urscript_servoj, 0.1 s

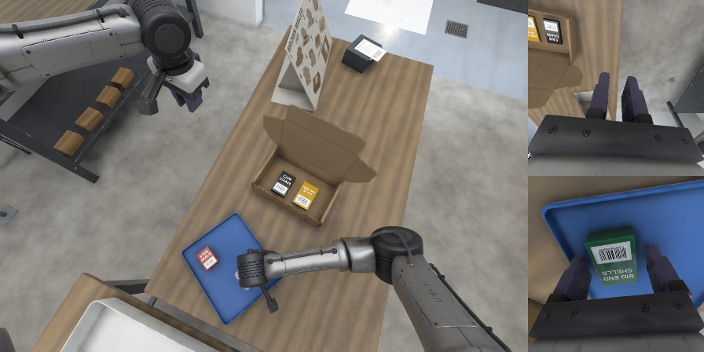R joints 40 13 -103 105 36 -84 58, 225 31 830, 0 0 -100, -69 72 0, 74. L joints 101 36 -104 94 98 -84 28, 560 188 1194, 0 3 -100, 47 88 3, 20. Torso joints 494. Base. Head 3 68. Camera 217 3 1618, 38 2 -93, 6 -100 0
servoj([0.6959, 0.2221, -1.8040, 1.8400, 0.6246, -1.4669, 1.0108]) # right
rq_move(53) # right
servoj([1.7699, 0.6361, -1.8193, 1.6444, 1.7045, -1.4594, 0.4882]) # left
rq_move(201) # left
set_torso([0.494])
set_base([0.000, 0.000, 0.0000])
set_head([0.0580, 1.1833])

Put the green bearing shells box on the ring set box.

servoj([0.6843, 0.2202, -1.8094, 1.8161, 0.6129, -1.4473, 1.0030]) # right
set_base([0.000, 0.000, -0.0001])
